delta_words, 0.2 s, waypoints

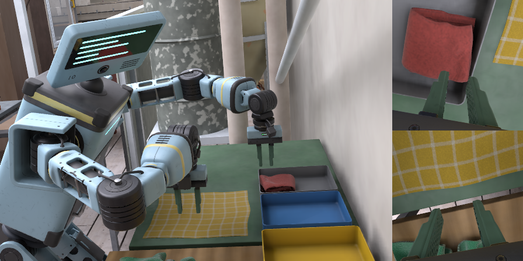R -77 622 1261, -1 100 1, 99 1 -10, 40. L 175 623 1558, 0 100 1, -100 0 9, 24. Base. Camera 720, -3 30 95, 100 9 0

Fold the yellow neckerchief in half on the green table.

R right 0 L down 1 tipaway 0
